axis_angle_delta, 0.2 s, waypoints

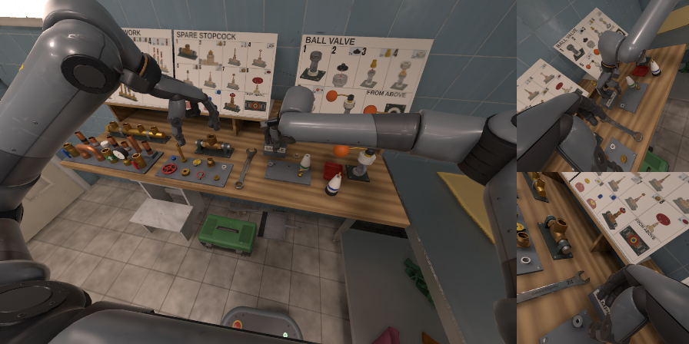R 644 27 121, -1 -2 -100, 90 43 -1, 36, tips 17 21 124, 26 73 124, 6 72 125, -13 40 66. L 463 203 281, -1 0 -100, -83 55 1, 75, tips 17 -1 123, 28 -92 125, 6 -92 125, -13 -40 67. Camera 130 12 515, 68 9 -73, 13 -99 0

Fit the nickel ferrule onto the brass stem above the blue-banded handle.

right position: 0.3 0.4 -1.4; rotation: 0.51 -0.85 -0.15 0.5; gripper: 3.6; thumb: 0.0 0.0 0.0; index: 0.0 0.0 0.0; ring: 0.0 0.0 0.0
left position: -0.1 -0.1 0.1; rotation: 0.65 -0.70 -0.28 0.3; gripper: 7.5; thumb: 0.0 0.0 0.1; index: 0.0 0.0 0.0; middle: 0.0 -0.1 0.0; ring: 0.0 0.0 0.0
